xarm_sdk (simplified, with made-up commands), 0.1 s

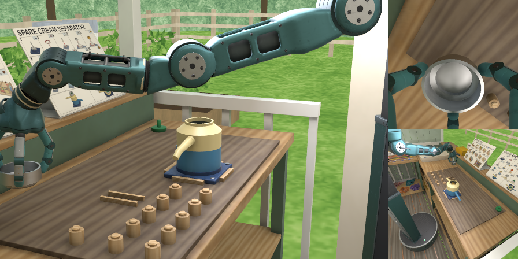R 760 -47 136, 11 -5 -99, -91 39 -12, 81, tips 0 -50 152, 42 24 152, -42 24 152. Base. Camera 546 991 491, -14 -96 -26, -99 15 0
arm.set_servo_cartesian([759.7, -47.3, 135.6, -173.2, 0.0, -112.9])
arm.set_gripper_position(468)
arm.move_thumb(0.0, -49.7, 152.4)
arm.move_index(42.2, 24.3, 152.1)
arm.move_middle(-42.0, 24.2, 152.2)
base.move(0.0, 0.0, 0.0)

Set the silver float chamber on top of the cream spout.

arm.set_servo_cartesian([759.8, -47.3, 146.5, -173.2, 0.0, -112.9])
arm.set_gripper_position(382)
arm.move_thumb(0.0, -46.3, 152.0)
arm.move_index(33.2, 21.3, 151.1)
arm.move_middle(-33.0, 21.2, 151.2)
